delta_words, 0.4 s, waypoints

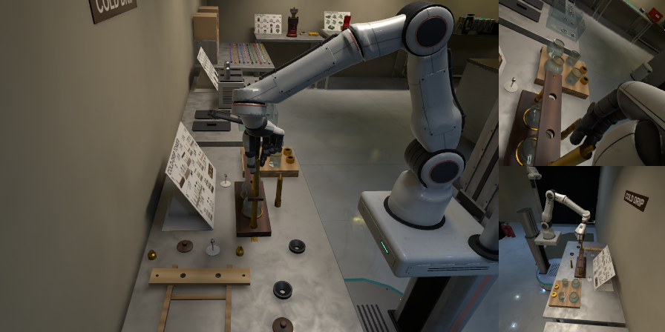R 37 536 878, 0 100 -1, 36 1 93, 32, tips 21 40 176, 34 93 178, 9 93 177, -14 57 94, -30 56 84. Base. Camera 840, 2 53 85, 100 -3 0

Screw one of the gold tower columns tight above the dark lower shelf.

R right 3 up 1 near 1 tipaway 1 ccw 48 close 1t500500500m500500500r500500500l500500499 B500500500
